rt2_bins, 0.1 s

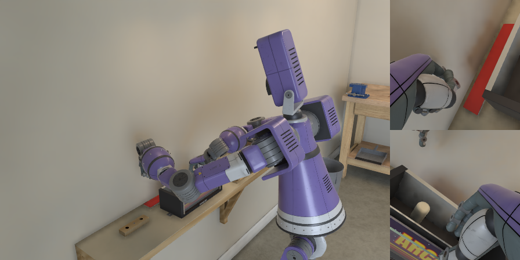R 456 55 131, 11 -1 -99, 99 3 11, 28, tips 15 18 126, 23 61 125, 6 61 125, -10 40 66. L 565 247 159, -9 6 -99, -81 58 10, 0, tips 32 -81 88, 21 -107 124, 6 -36 72, -10 -40 66. Base. Camera -498 1185 941, 60 -71 -36, -77 -64 -3

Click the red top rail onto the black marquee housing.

0 126 122 141 129 126 133 202 128 135 128 128 128 128 128 128 128 128 128 128 128 128 115 128 128 128 255 128 128 128 128 128 128 128 128 128 128 128 128 128 128 128
